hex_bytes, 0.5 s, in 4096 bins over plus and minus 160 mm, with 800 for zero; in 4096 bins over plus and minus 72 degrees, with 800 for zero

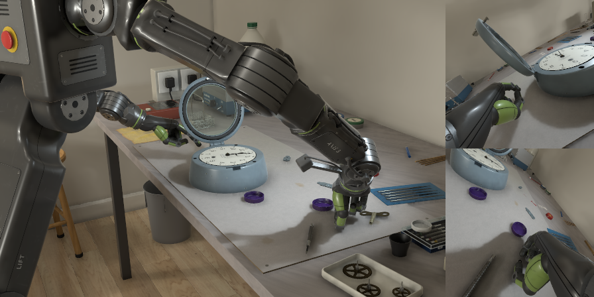R 226 559 1075, -8 100 2, 17 -1 99, 4, tips 17 33 106, 18 61 107, 6 44 74, -10 40 66, -21 39 60. L -150 528 1491, 36 93 -9, -88 31 -36, 0, tips 33 -78 94, 29 -110 122, 5 -40 64, -10 -38 59, -22 -37 54. Base. Camera 554, -1 33 94, 100 4 0

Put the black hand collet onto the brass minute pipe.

7F97FE7F6814801802FFF8098457E78137C6807800800800800800800800800800800800800800800800FFF800800800800800800800800800800800800800800800800800800
